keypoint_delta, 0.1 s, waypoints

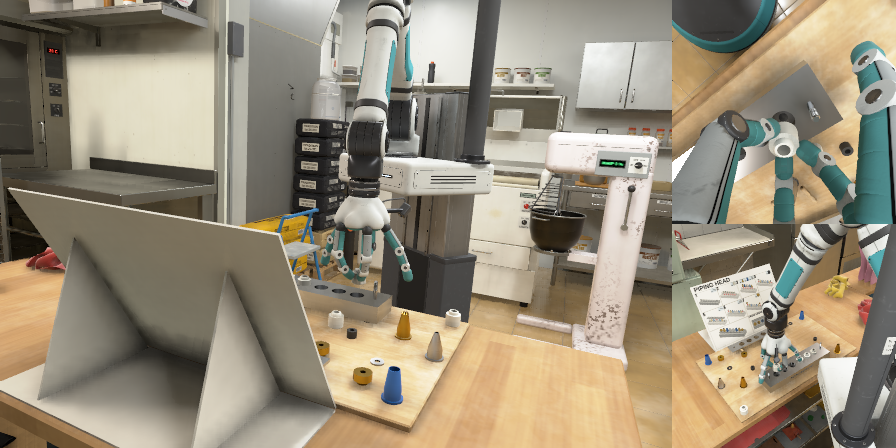R 60 265 884, 1 100 0, -45 0 -89, 23, tips 0 -19 147, 90 -29 145, 11 16 146, -11 15 147, -91 -29 144. Base. Camera 361, 1 19 98, 100 -6 0

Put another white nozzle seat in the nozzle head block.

R500516500492501488505501513t500511494i500500500m494492495r506490494l502500501 B501500500
